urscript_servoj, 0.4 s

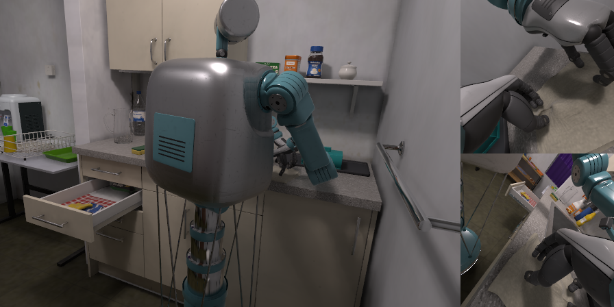R joints 35 15 -37 95 63 -88 -54, 402 -30 324, 1 3 -100, -16 99 3, 33, tips 15 22 124, 21 69 125, 4 72 125. L joints 62 10 -63 59 81 -61 -47, 529 -10 323, -1 -3 -100, -16 99 -3, 25, tips 15 -26 124, 21 -64 125, 4 -68 125. Torso joints 400. Base. Camera -669 -625 706, 76 61 -25, 64 -77 5
servoj([0.6085, 0.2543, -0.6519, 1.6529, 1.1008, -1.5314, -0.9411]) # right
rq_move(167) # right
set_thumb([0.015, 0.022, 0.124]) # right
set_index([0.021, 0.069, 0.125]) # right
set_middle([0.004, 0.072, 0.125]) # right
servoj([1.0777, 0.1770, -1.1051, 1.0264, 1.4136, -1.0609, -0.8151]) # left
rq_move(189) # left
set_thumb([0.015, -0.026, 0.124]) # left
set_index([0.021, -0.064, 0.125]) # left
set_middle([0.004, -0.068, 0.125]) # left
set_torso([0.400])
set_base([0.000, 0.000, 0.0000])

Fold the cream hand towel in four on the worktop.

servoj([0.6206, 0.2564, -0.6460, 1.6686, 1.1107, -1.5500, -0.9227]) # right
rq_move(123) # right
set_thumb([0.015, 0.014, 0.124]) # right
set_index([0.021, 0.080, 0.125]) # right
set_middle([0.004, 0.080, 0.125]) # right
servoj([1.0874, 0.1857, -1.1012, 1.0501, 1.4120, -1.0759, -0.7935]) # left
rq_move(122) # left
set_thumb([0.015, -0.015, 0.124]) # left
set_index([0.021, -0.079, 0.125]) # left
set_middle([0.004, -0.079, 0.125]) # left
